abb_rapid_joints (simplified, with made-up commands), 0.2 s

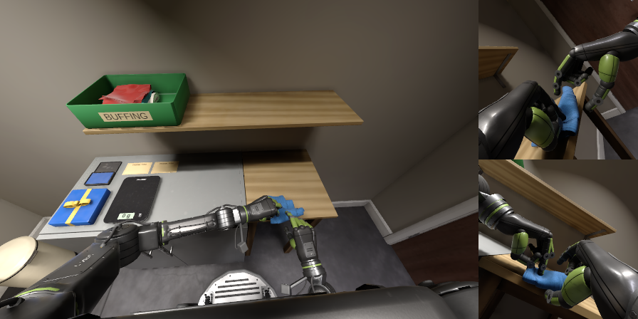R joints -20 49 -54 109 -105 -65 135, 312 -206 837, 85 13 -52, 52 -2 85, 35, tips 15 13 124, 15 81 126, 6 43 74, -10 40 66, -22 39 59. L joints 38 17 -88 86 22 5 18, 350 -182 825, 16 -66 -73, -16 72 -68, 0, tips 21 -44 80, 18 -41 122, 6 -43 74, -10 -40 66, -22 -38 60. Torso joints 474. Base. Camera 99 -8 1441, 67 -5 -74, -8 -100 0
T_ROB_R: MoveAbsJ [-19.8,49.2,-53.6,108.6,-104.7,-65.5,134.9], v10, fine, tool0;
T_ROB_R: g_MoveTo 34.8;
T_ROB_R: Set_thumb [14.7,12.5,124.4];
T_ROB_R: Set_index [15.1,81.2,125.6];
T_ROB_R: Set_middle [6.4,43.4,74.1];
T_ROB_R: Set_ring [-9.6,40.2,65.6];
T_ROB_R: Set_little [-21.7,39.0,59.4];
T_ROB_L: MoveAbsJ [38.3,16.8,-88.2,85.7,21.9,5.4,17.8], v10, fine, tool0;
T_ROB_L: g_MoveTo 0.0;
T_ROB_L: Set_thumb [20.8,-43.5,80.4];
T_ROB_L: Set_index [18.3,-41.4,122.0];
T_ROB_L: Set_middle [6.0,-43.4,74.1];
T_ROB_L: Set_ring [-10.1,-40.3,66.2];
T_ROB_L: Set_little [-21.9,-38.4,60.2];
Set_torso [474.2];
Set_base [0.0,0.0,0.0];

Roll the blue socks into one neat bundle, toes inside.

T_ROB_R: MoveAbsJ [-18.4,47.3,-54.7,103.5,-110.4,-69.0,138.9], v150, fine, tool0;
T_ROB_R: g_MoveTo 35.0;
T_ROB_R: Set_thumb [14.8,12.3,124.4];
T_ROB_R: Set_index [15.2,80.6,125.6];
T_ROB_R: Set_middle [6.3,43.3,73.6];
T_ROB_R: Set_ring [-9.7,40.1,65.6];
T_ROB_R: Set_little [-21.6,38.9,59.4];
T_ROB_L: MoveAbsJ [38.3,16.7,-88.2,85.5,21.9,5.5,17.7], v10, fine, tool0;
T_ROB_L: Set_thumb [21.3,-44.6,80.8];
T_ROB_L: Set_index [18.8,-37.9,120.0];
T_ROB_L: Set_middle [5.9,-43.7,73.9];
T_ROB_L: Set_ring [-10.1,-40.4,66.5];
T_ROB_L: Set_little [-21.8,-38.4,60.1];
Set_base [0.0,0.1,0.0];
